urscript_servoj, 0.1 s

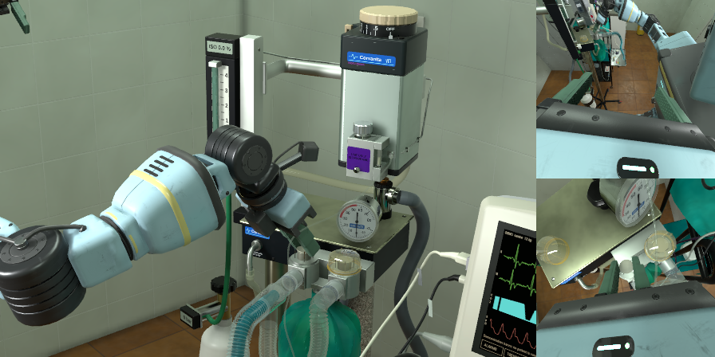R joints 78 88 -41 89 -91 74 0, 483 -614 9, 59 0 -81, -1 -100 0, 23. L joints 100 24 -20 116 -66 88 -1, 304 56 244, -8 -89 -44, -98 15 -12, 110. Torso joints 477. Camera -334 -1530 576, 59 72 -35, 78 -63 1
servoj([1.3639, 1.5426, -0.7215, 1.5525, -1.5945, 1.2915, 0.0075]) # right
rq_move(201) # right
servoj([1.7479, 0.4174, -0.3570, 2.0170, -1.1442, 1.5288, -0.0158]) # left
rq_move(0) # left
set_torso([0.477])

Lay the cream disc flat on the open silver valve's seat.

servoj([1.3604, 1.5482, -0.7239, 1.5560, -1.5900, 1.2857, 0.0071]) # right
rq_move(166) # right
